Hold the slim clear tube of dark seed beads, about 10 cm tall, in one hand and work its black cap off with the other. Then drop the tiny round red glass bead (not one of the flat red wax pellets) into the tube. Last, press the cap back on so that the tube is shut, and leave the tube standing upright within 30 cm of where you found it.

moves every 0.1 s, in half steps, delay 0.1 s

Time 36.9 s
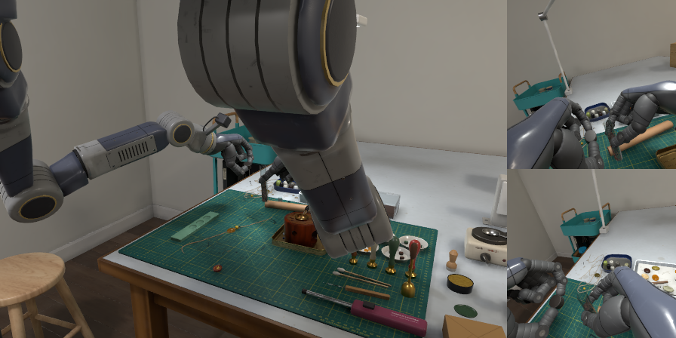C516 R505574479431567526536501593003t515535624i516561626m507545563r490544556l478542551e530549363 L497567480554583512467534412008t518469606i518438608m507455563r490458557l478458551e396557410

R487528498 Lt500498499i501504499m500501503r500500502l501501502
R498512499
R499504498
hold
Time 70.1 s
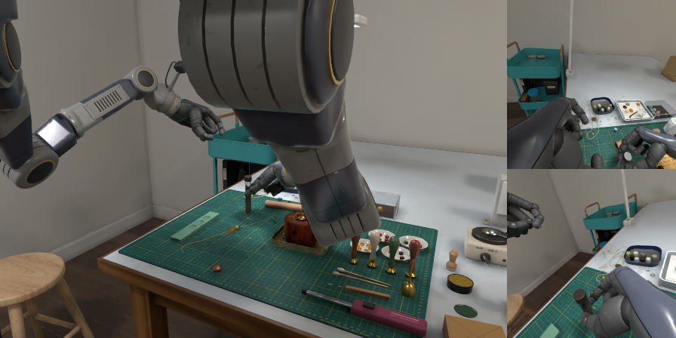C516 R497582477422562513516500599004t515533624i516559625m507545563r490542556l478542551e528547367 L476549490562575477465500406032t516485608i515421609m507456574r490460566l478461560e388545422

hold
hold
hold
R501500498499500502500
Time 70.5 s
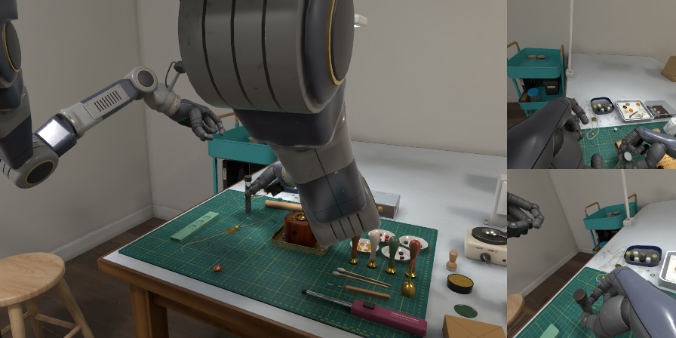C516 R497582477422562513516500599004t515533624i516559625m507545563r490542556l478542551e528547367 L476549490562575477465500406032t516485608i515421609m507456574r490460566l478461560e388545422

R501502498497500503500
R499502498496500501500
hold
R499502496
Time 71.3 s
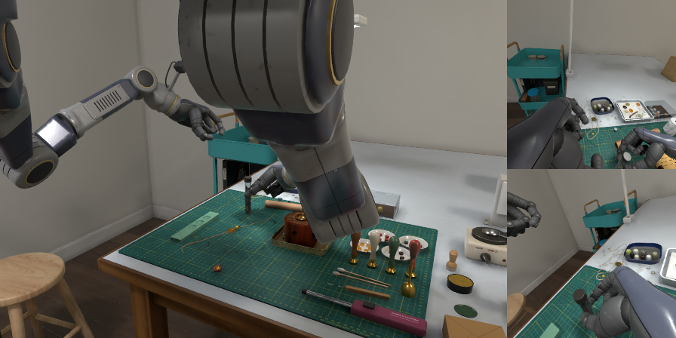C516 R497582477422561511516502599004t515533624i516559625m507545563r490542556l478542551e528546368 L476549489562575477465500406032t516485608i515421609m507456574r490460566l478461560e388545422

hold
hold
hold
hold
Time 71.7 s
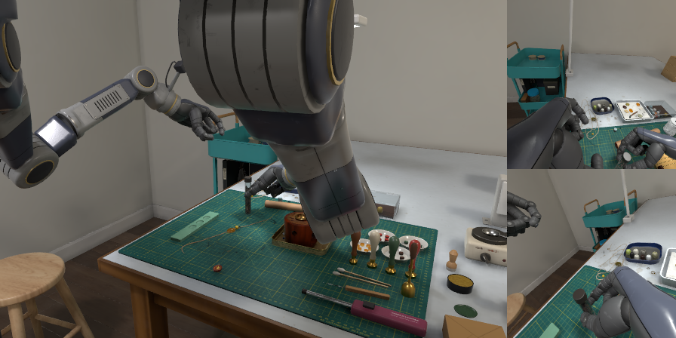C516 R497582477422561511516502599004t515533624i516559625m507545563r490542556l478542551e528546368 L476549489562575477465500406032t516485608i515421609m507456574r490460566l478461560e388545422

hold
hold
hold
hold
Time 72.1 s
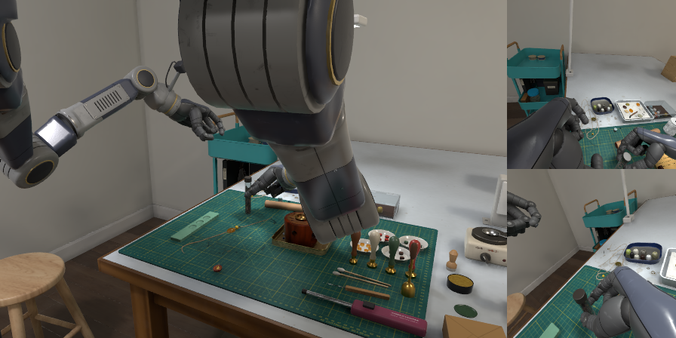C516 R497582477422561511516502599004t515533624i516559625m507545563r490542556l478542551e528546368 L476549489562575477465500406032t516485608i515421609m507456574r490460566l478461560e388545422

hold
hold
hold
hold
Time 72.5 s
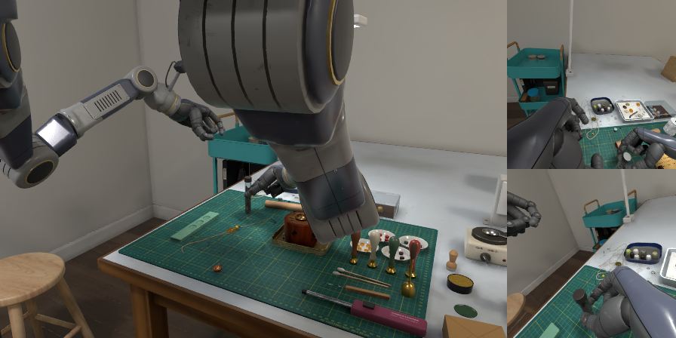C516 R497582477422561511516502599004t515533624i516559625m507545563r490542556l478542551e528546368 L476549489562575477465500406032t516485608i515421609m507456574r490460566l478461560e388545422

hold
hold
hold
hold
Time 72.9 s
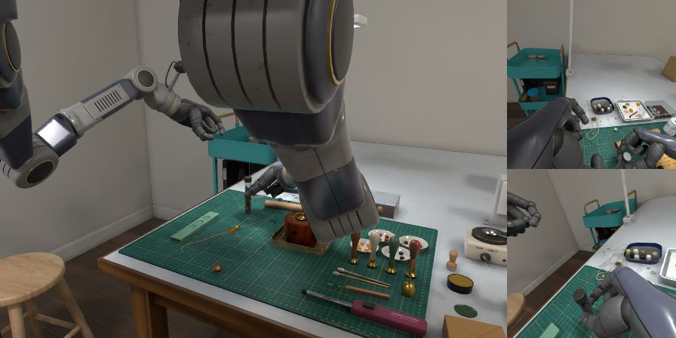C516 R497582477422561511516502599004t515533624i516559625m507545563r490542556l478542551e528546368 L476549489562575477465500406032t516485608i515421609m507456574r490460566l478461560e388545422

hold
hold
hold
hold
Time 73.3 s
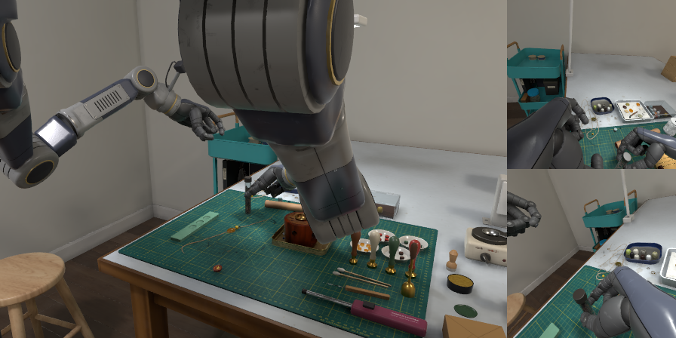C516 R497582477422561511516502599004t515533624i516559625m507545563r490542556l478542551e528546368 L476549489562575477465500406032t516485608i515421609m507456574r490460566l478461560e388545422

hold
hold
Rr500501500
Rt501510497i502491497m500500501r500500501l500500501
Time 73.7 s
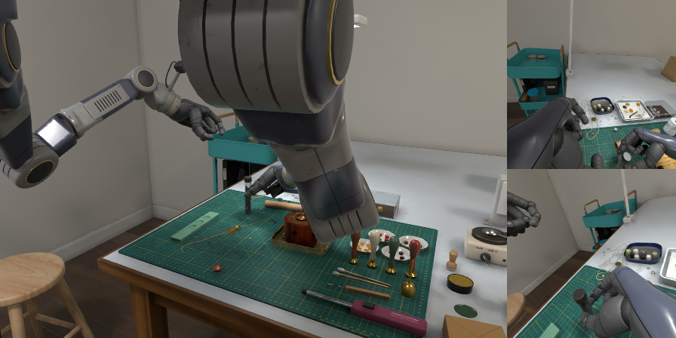C516 R497582477422561511516502599004t515533624i516559625m507545563r490542556l478542551e528546368 L476549489562575477465500406032t516485608i515421609m507456574r490460566l478461560e388545422

Rt500502499i500499499m500501503r500499504l500500503
Rt500495500i499507500m499500507r500498508l501498507
Rt500493500i499508500m500499506l500498504
Rt500493500i499508500m500499504r500499505l500499502
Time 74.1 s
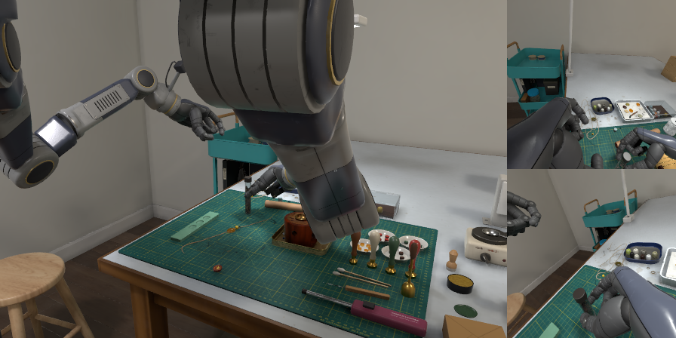C516 R497583477422561511516503599009t515530624i515563625m506545568r490541562l479540556e528546368 L476549489562575477465500406032t516485608i515421609m507456574r490460566l478461560e388545422

Rt500496500i500504500m500500502r500500502l500500502
Rt500499500i500501500m500500502r500500502
Rm500500502r500500501
Rm500500502l501500501
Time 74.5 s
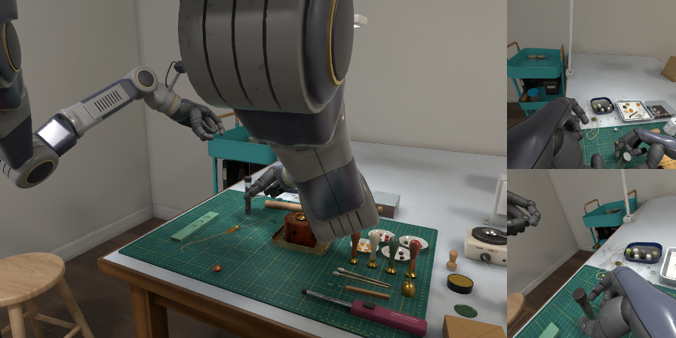C516 R497583477422561511516502599016t515525624i515568625m507544571r490540566l478540558e528546368 L476549489562575477465500406032t516485608i515421609m507456574r490460566l478461560e388545422

hold
Rm500500502
hold
Rm500499501
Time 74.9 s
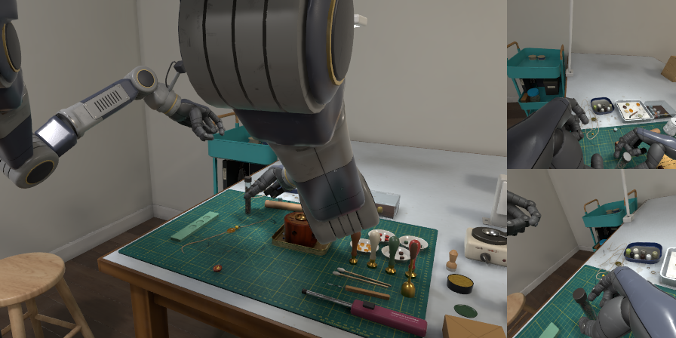C516 R497583477422561511516502599016t515525624i515568625m507544574r490540566l479540559e528546368 L476549489562575477465500406032t516485608i515421609m507456574r490460566l478461560e388545422

hold
hold
hold
hold
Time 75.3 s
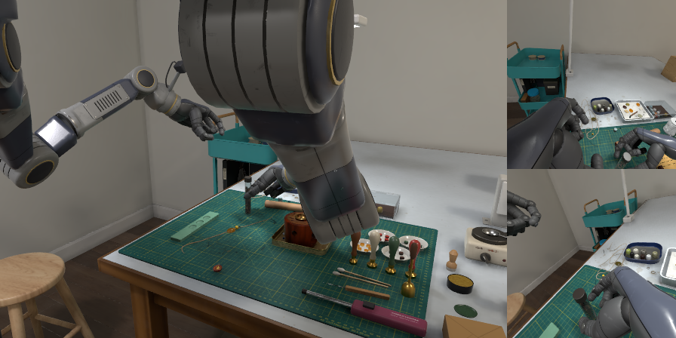C516 R497583477422561511516502599015t515525624i515568625m507543574r490540566l479540559e528546368 L476549489562575477465500406032t516485608i515421609m507456574r490460566l478461560e388545422

hold
hold
hold
hold
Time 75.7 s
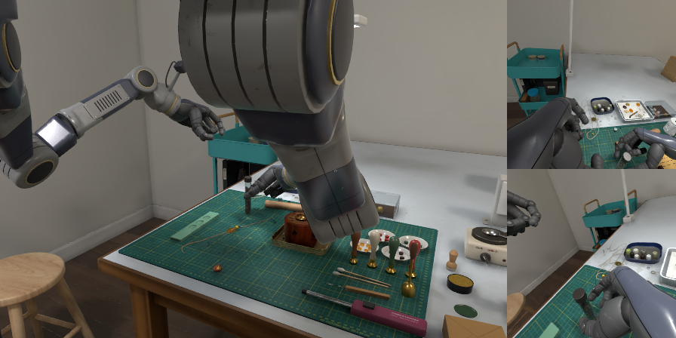C516 R497583477422561511516502599015t515525624i515568625m507543574r490540566l479540559e528546368 L476549489562575477465500406032t516485608i515421609m507456574r490460566l478461560e388545422

hold
hold
hold
hold
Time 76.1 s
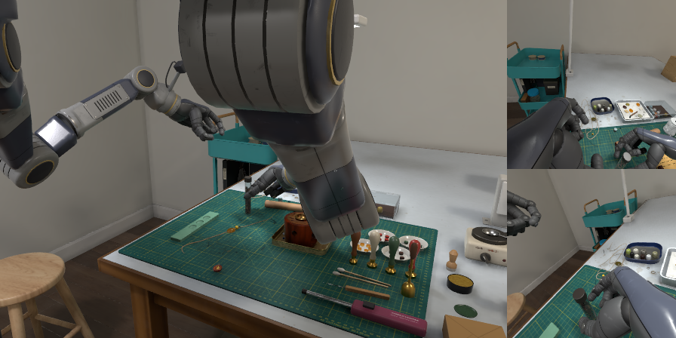C516 R497583477422561511516502599015t515525624i515568625m507543574r490540566l479540559e528546368 L476549489562575477465500406032t516485608i515421609m507456574r490460566l478461560e388545422

hold
hold
hold
hold
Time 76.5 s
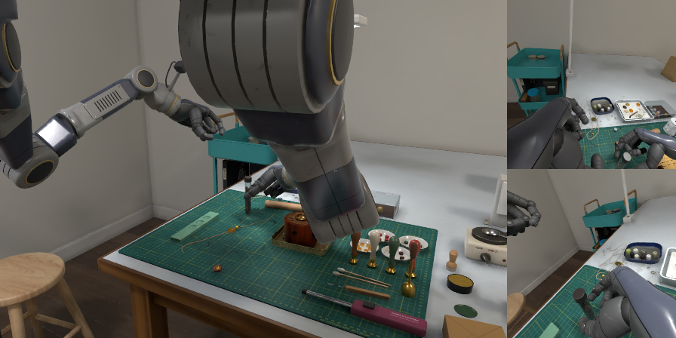C516 R497583477422561511516502599015t515525624i515568625m507543574r490540566l479540559e528546368 L476549489562575477465500406032t516485608i515421609m507456574r490460566l478461560e388545422

hold
R507496496t500494500i500506500
R515492495
R525486494
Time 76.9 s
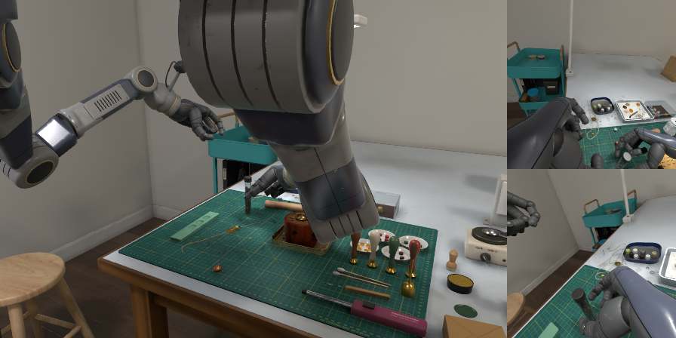C516 R498582477422561511516502599020t515522624i515571625m507543574r490540566l479540559e528546368 L476549490562575477465500406032t516485608i515421609m507456574r490460566l478461560e388545422

R533482492t500496500i499503500
R541472492t500494500i499506500
R548460492i500505500
R554444492e534476502
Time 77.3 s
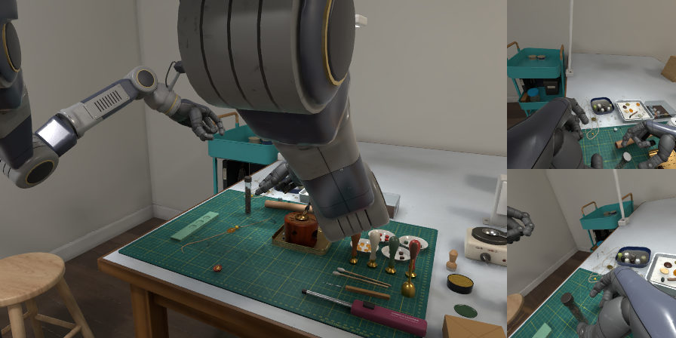C516 R506578476422561511516502599029t515516624i514578625m507543574r490540566l479540559e531545367 L476549490562575477465500406032t516485608i515421609m507456574r490460566l478461560e388545422

R560436490
R560434490
R553438490
R544448493
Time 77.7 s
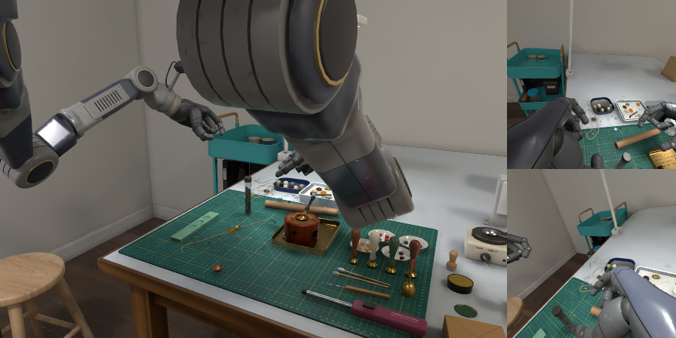C516 R519564475422561511516502599032t515514624i515579625m507543574r490540566l479540559e538541367 L476549489562575477465500406032t516485608i515421609m507456574r490460566l478461560e388545422

R534460494
R524474495
R515484495
R505492496
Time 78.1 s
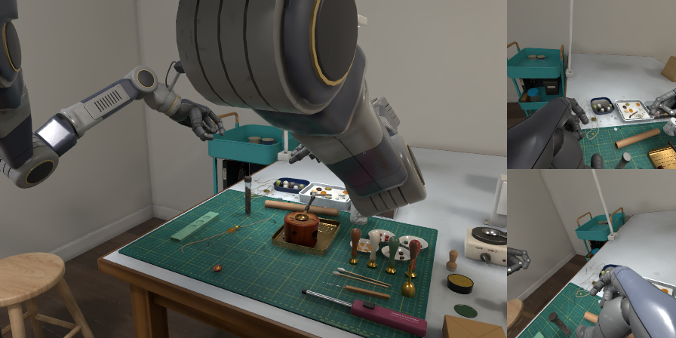C516 R526557474422561511516502599032t515514624i515579625m507543574r490540566l479540559e542536368 L476549489562575477465500406032t516485608i515421609m507456574r490460566l478461560e388545422

hold
hold
hold
hold
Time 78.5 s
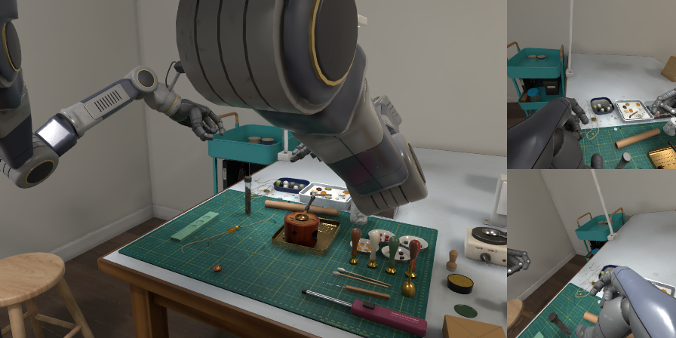C516 R526557474422561511516502599032t515514624i515579625m507543574r490540566l479540559e542536368 L476549489562575477465500406032t516485608i515421609m507456574r490460566l478461560e388545422

hold
hold
hold
hold
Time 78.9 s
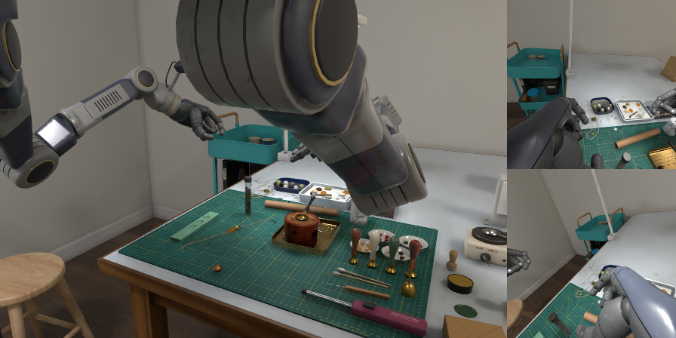C516 R526557474422561511516502599032t515514624i515579625m507543574r490540566l479540559e542536368 L476549489562575477465500406032t516485608i515421609m507456574r490460566l478461560e388545422

hold
hold
hold
hold
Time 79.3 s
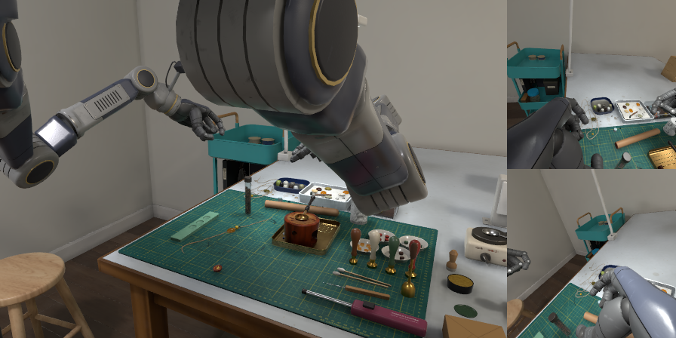C516 R526557474422561511516502599032t515514624i515579625m507543574r490540566l479540559e542536368 L476549489562575477465500406032t516485608i515421609m507456574r490460566l478461560e388545422

hold
hold
hold
hold
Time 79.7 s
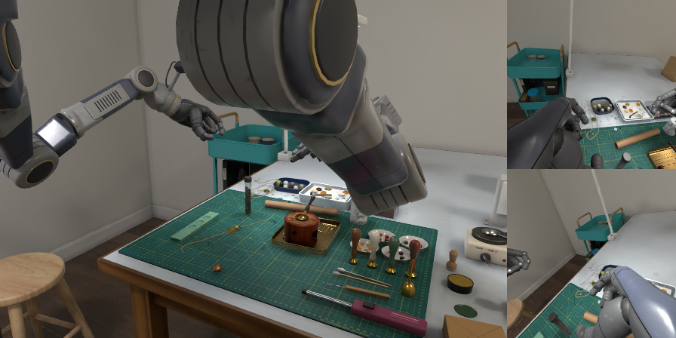C516 R526557474422561511516502599032t515514624i515579625m507543574r490540566l479540559e542536368 L476549489562575477465500406032t516485608i515421609m507456574r490460566l478461560e388545422

hold
hold
hold
hold
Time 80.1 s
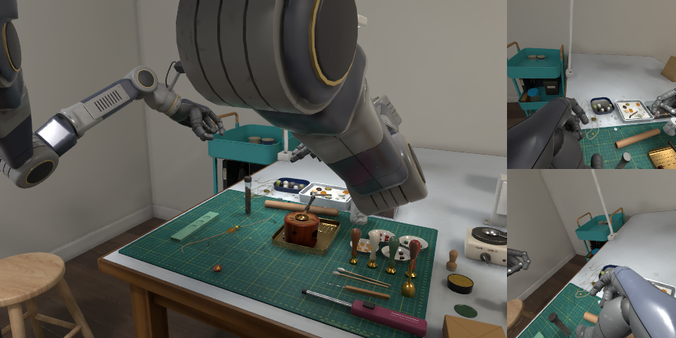C516 R526557474422561511516502599032t515514624i515579625m507543574r490540566l479540559e542536368 L476549489562575477465500406032t516485608i515421609m507456574r490460566l478461560e388545422

hold
hold
hold
hold
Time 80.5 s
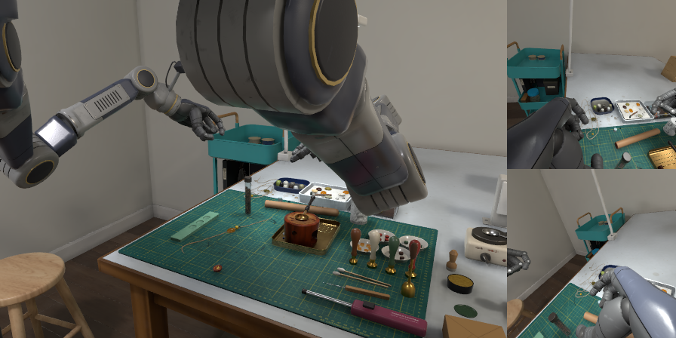C516 R526557474422561511516502599032t515514624i515579625m507543574r490540566l479540559e542536368 L476549489562575477465500406032t516485608i515421609m507456574r490460566l478461560e388545422

hold
hold
hold
hold
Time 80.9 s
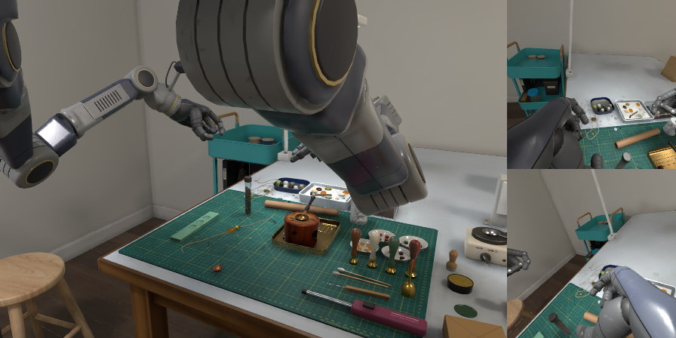C516 R526557474422561511516502599032t515514624i515579625m507543574r490540566l479540559e542536368 L476549489562575477465500406032t516485608i515421609m507456574r490460566l478461560e388545422

hold
hold
hold
hold
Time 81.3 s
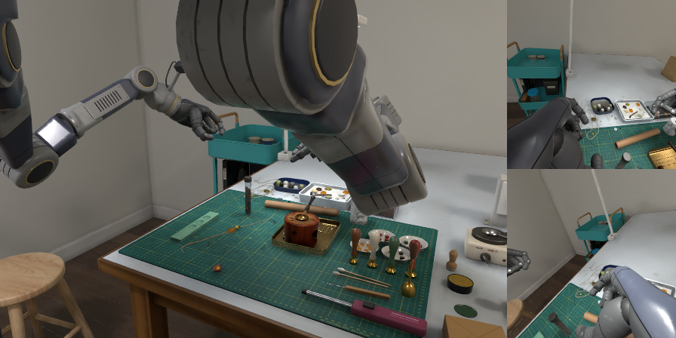C516 R526557474422561511516502599032t515514624i515579625m507543574r490540566l479540559e542536368 L476549489562575477465500406032t516485608i515421609m507456574r490460566l478461560e388545422

hold
hold
hold
hold
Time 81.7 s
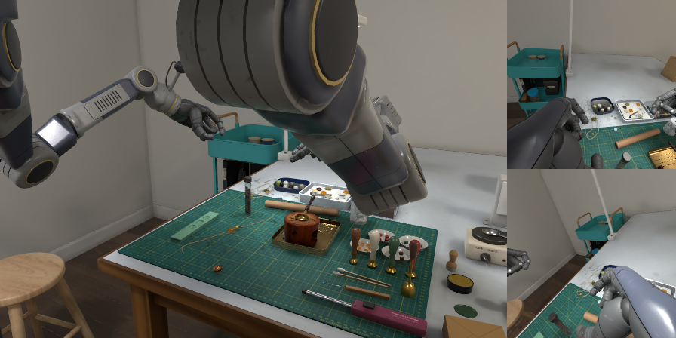C516 R526557474422561511516502599032t515514624i515579625m507543574r490540566l479540559e542536368 L476549489562575477465500406032t516485608i515421609m507456574r490460566l478461560e388545422

hold
hold
hold
hold
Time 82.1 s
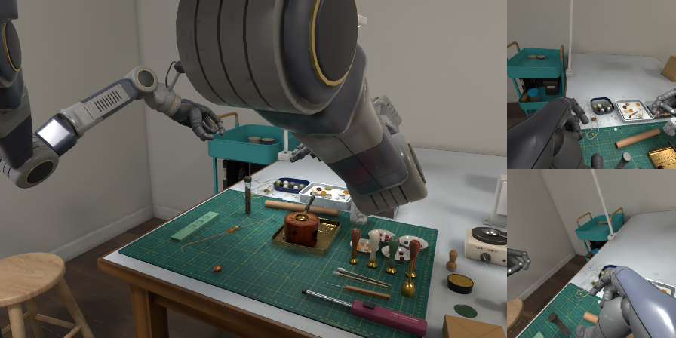C516 R526557474422561511516502599032t515514624i515579625m507543574r490540566l479540559e542536368 L476549489562575477465500406032t516485608i515421609m507456574r490460566l478461560e388545422

hold
hold
hold
hold
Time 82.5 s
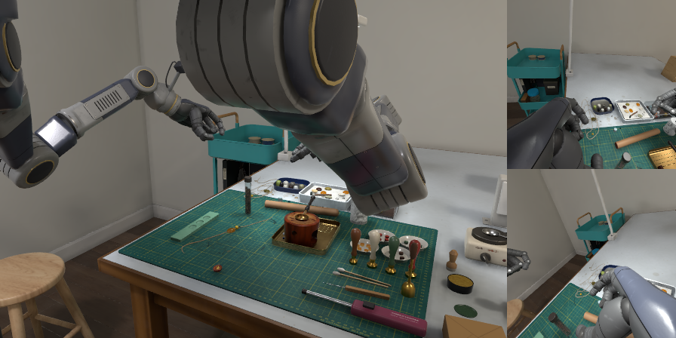C516 R526557474422561511516502599032t515514624i515579625m507543574r490540566l479540559e542536368 L476549489562575477465500406032t516485608i515421609m507456574r490460566l478461560e388545422

hold
hold
hold
hold
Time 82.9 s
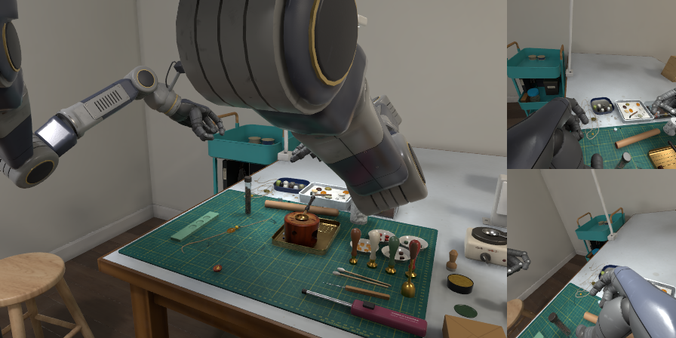C516 R526557474422561511516502599032t515514624i515579625m507543574r490540566l479540559e542536368 L476549489562575477465500406032t516485608i515421609m507456574r490460566l478461560e388545422

done
